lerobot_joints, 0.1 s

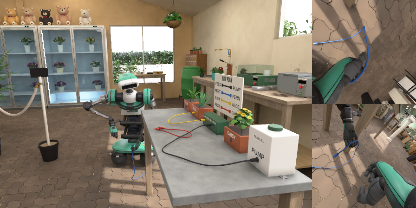R joints 67 73 -94 139 -1 -49 70, 386 -138 458, 0 2 -100, 89 45 1, 19, tips 17 23 107, 17 70 108, 6 43 75, -10 40 66, -21 39 60. L joints 29 17 -18 90 -116 65 -85, 531 31 419, 10 -99 -7, -12 -9 99, 0, tips 59 -99 79, 22 -55 81, 5 -55 86, -12 -52 87, -30 -53 78. Torso joints 12. Base. Camera 2640 440 1324, -98 -5 -21, -5 100 -2
{"right_j1.pos": 67.5, "right_j2.pos": 72.9, "right_j3.pos": -94.3, "right_j4.pos": 139.3, "right_j5.pos": -1.1, "right_j6.pos": -49.4, "right_j7.pos": 70.5, "right_grip.pos": 19, "right_thumb_x.pos": 16.5, "right_thumb_y.pos": 23.1, "right_thumb_z.pos": 106.7, "right_index_x.pos": 17.2, "right_index_y.pos": 70.0, "right_index_z.pos": 108.0, "right_middle_x.pos": 6.5, "right_middle_y.pos": 43.3, "right_middle_z.pos": 74.5, "right_ring_x.pos": -9.8, "right_ring_y.pos": 39.8, "right_ring_z.pos": 66.0, "right_little_x.pos": -21.5, "right_little_y.pos": 38.9, "right_little_z.pos": 59.9, "left_j1.pos": 28.7, "left_j2.pos": 17.4, "left_j3.pos": -17.5, "left_j4.pos": 90.3, "left_j5.pos": -116.4, "left_j6.pos": 64.6, "left_j7.pos": -84.9, "left_grip.pos": 0, "left_thumb_x.pos": 58.7, "left_thumb_y.pos": -98.6, "left_thumb_z.pos": 78.6, "left_index_x.pos": 22.3, "left_index_y.pos": -54.7, "left_index_z.pos": 81.2, "left_middle_x.pos": 5.0, "left_middle_y.pos": -54.7, "left_middle_z.pos": 86.1, "left_ring_x.pos": -11.9, "left_ring_y.pos": -52.2, "left_ring_z.pos": 86.9, "left_little_x.pos": -29.5, "left_little_y.pos": -52.9, "left_little_z.pos": 78.2, "t1.pos": 12.4, "forward.pos": 0.0, "left.pos": 0.0, "turn_left.pos": 0.0}

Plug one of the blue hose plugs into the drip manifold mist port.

{"right_j1.pos": 71.4, "right_j2.pos": 70.5, "right_j3.pos": -98.1, "right_j4.pos": 138.4, "right_j5.pos": 0.6, "right_j6.pos": -47.5, "right_j7.pos": 62.2, "right_grip.pos": 19, "right_thumb_x.pos": 16.9, "right_thumb_y.pos": 23.4, "right_thumb_z.pos": 106.7, "right_index_x.pos": 17.2, "right_index_y.pos": 69.8, "right_index_z.pos": 107.9, "right_middle_x.pos": 5.8, "right_middle_y.pos": 44.0, "right_middle_z.pos": 74.7, "right_ring_x.pos": -9.9, "right_ring_y.pos": 39.9, "right_ring_z.pos": 66.6, "right_little_x.pos": -21.3, "right_little_y.pos": 38.8, "right_little_z.pos": 59.9, "left_j1.pos": 28.7, "left_j2.pos": 17.4, "left_j3.pos": -17.5, "left_j4.pos": 90.2, "left_j5.pos": -116.4, "left_j6.pos": 64.6, "left_j7.pos": -84.9, "left_grip.pos": 0, "left_thumb_x.pos": 58.7, "left_thumb_y.pos": -98.6, "left_thumb_z.pos": 78.5, "left_index_x.pos": 22.3, "left_index_y.pos": -54.7, "left_index_z.pos": 81.1, "left_middle_x.pos": 5.0, "left_middle_y.pos": -54.6, "left_middle_z.pos": 86.0, "left_ring_x.pos": -11.9, "left_ring_y.pos": -52.1, "left_ring_z.pos": 86.5, "left_little_x.pos": -29.5, "left_little_y.pos": -52.9, "left_little_z.pos": 78.3, "t1.pos": 12.7, "forward.pos": -0.2, "left.pos": 0.1, "turn_left.pos": 0.0}
